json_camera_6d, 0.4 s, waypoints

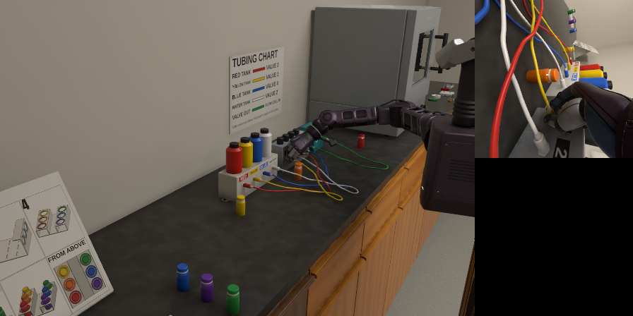R 201 5 1714, -52 64 57, -55 26 -79, 5, tips 15 31 104, 19 48 105, 7 50 104, -9 36 47, -18 35 43. Base. Camera 653, 1 -94 -35
{"arm": {"position": [0.201, 0.005, 1.714], "rotation": [0.652, 0.726, -0.220, -0.554, 0.257, -0.792], "gripper": 0.005, "thumb": [0.015, 0.031, 0.104], "index": [0.019, 0.048, 0.105], "middle": [0.007, 0.050, 0.104], "ring": [-0.009, 0.036, 0.047], "little": [-0.018, 0.035, 0.043]}, "base": [0.000, 0.000, 0.000]}

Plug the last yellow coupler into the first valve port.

{"arm": {"position": [0.203, 0.003, 1.711], "rotation": [0.647, 0.729, -0.224, -0.560, 0.254, -0.789], "gripper": 0.000, "thumb": [0.019, 0.065, 0.084], "index": [0.017, 0.030, 0.096], "middle": [0.004, 0.033, 0.096], "ring": [-0.009, 0.035, 0.047], "little": [-0.018, 0.034, 0.044]}, "base": [0.000, 0.000, 0.000]}
